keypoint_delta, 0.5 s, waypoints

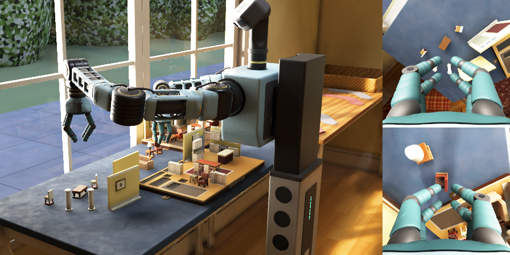R -118 627 2070, 0 100 0, -46 0 89, 17, tips 19 -17 131, 19 16 131, -19 16 131, -19 -17 131. L -359 471 1576, 0 100 0, 95 0 30, 16, tips 19 16 131, 19 -16 131, -19 -16 131, -19 16 131. Base. Camera 671, 0 27 96, 100 -1 0

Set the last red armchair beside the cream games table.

R501510500495500509504500492t500506500i500495500m500495500r500505500 L500500500504500501496500498t500500500i500500500m500500500r500500500 B500500500
